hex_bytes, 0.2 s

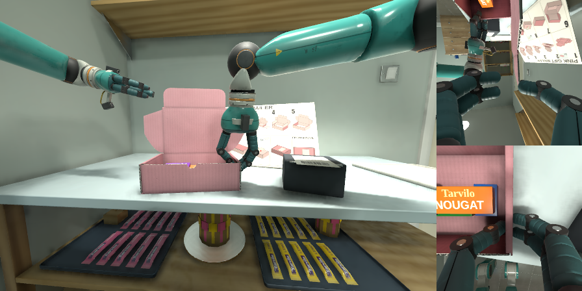R 48 88 376, -3 97 24, 99 0 14, 4, tips 0 -11 144, 12 11 145, -12 10 145. L -206 -111 460, 96 26 8, -5 -10 99, 22, tips 0 20 129, 12 -19 131, -12 -19 131. Base. Head -8 6. Camera 948, 0 11 99, 100 0 0

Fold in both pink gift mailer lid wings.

800800800800800800FFF8008008008008008008008008007BE8798F67E67406D7D35800800800800800800800800800800800800800800
